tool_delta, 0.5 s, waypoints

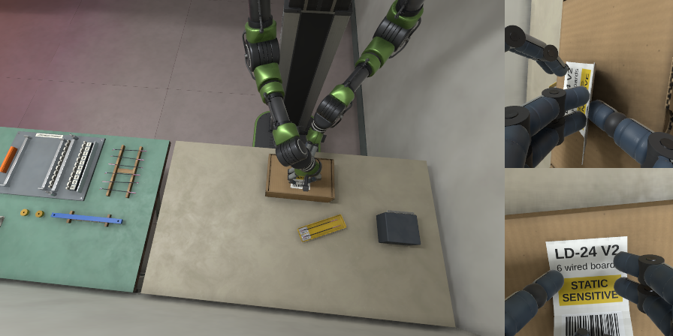R 181 879 282, 0 100 -5, -100 0 10, 40, tips 0 -29 145, 12 28 147, -12 28 146. L 191 882 354, -33 58 -74, 5 80 60, 0, tips 0 7 145, 12 -8 146, -12 -8 147. Base. Camera 995, -1 94 35, 100 1 0

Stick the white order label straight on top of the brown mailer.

R500500500499500500500t500501500i500500501m500501500 L499501508467499490520t500515501i500493500m500492500 B500500500
